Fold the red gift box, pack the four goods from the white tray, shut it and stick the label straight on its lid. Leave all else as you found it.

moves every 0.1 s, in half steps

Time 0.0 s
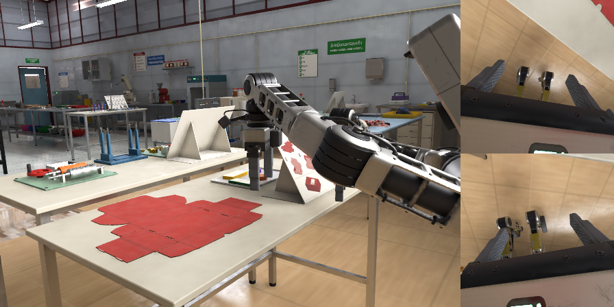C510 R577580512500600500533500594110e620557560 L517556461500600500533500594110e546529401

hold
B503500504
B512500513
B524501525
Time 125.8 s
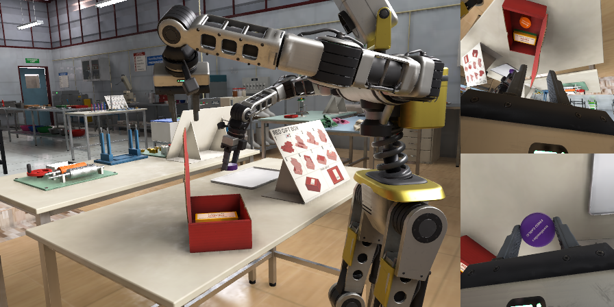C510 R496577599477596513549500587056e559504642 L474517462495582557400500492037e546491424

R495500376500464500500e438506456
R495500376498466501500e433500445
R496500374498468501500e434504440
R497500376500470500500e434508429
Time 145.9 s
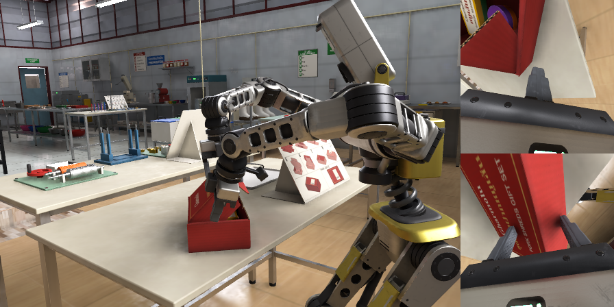C510 R495569510511599502599489509078e528506569 L485581472474590534508537407000e560513413

L436522548520518468500
L451530552514512478500
L472530535507506490500
L487524515
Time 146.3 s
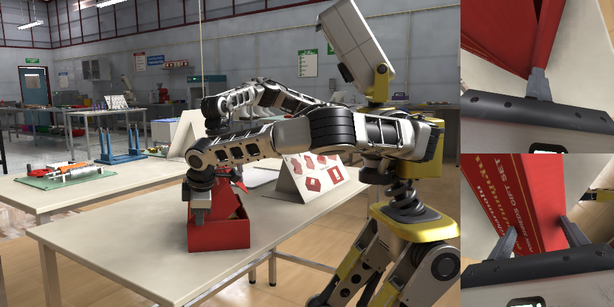C510 R495569510511599502599489509078e528506569 L477587482490590543506544410000e546522425

L495522504
L497520499
L499524498
L499526498499500498500
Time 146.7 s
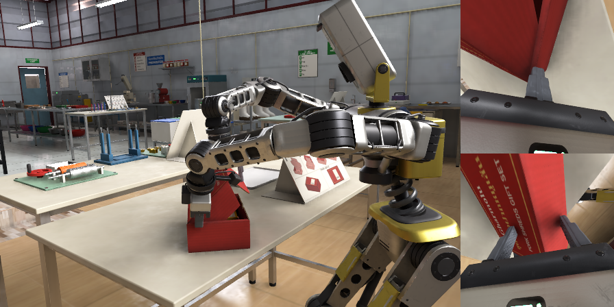C510 R495568510510599502599489509078e528506569 L477588482489589544506545411000e545524426

hold
hold
R490512502499500507495
R484518503498500514490
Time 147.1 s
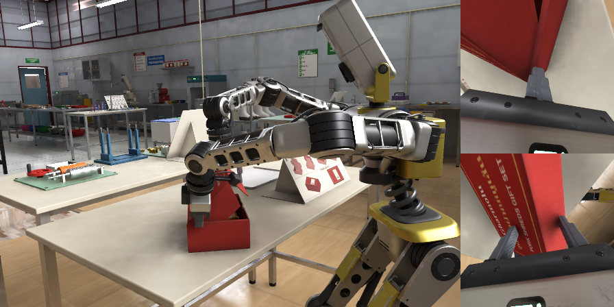C510 R494569510507600501599493510069e528506570 L477588482489589545505545411000e545524426

R482518504499500512494
R481514502501500506493
R488510503500500513500
R499510503498500523497 L500524496
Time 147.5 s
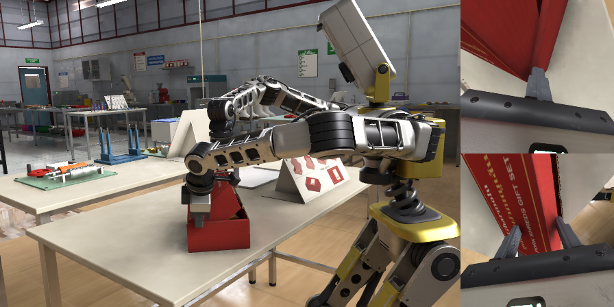C510 R493571510498600500600502510060e529505571 L477588482489589545505546411000e545524426

R506512504498500528500
R508520503497500526500
R505526502498500519500
R504528503500500509507
